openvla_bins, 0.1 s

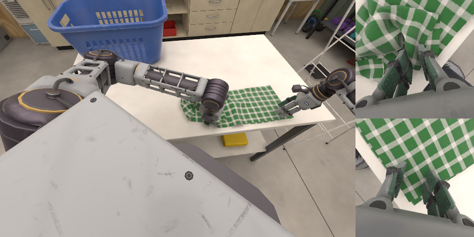R 512 -45 687, -24 35 91, 64 -65 42, 44. L 148 1 658, 14 33 93, 84 45 -29, 22. Camera 592, 0 -53 -85

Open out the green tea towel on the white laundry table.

128 128 128 128 128 128 99 128 128 128 128 128 128 51
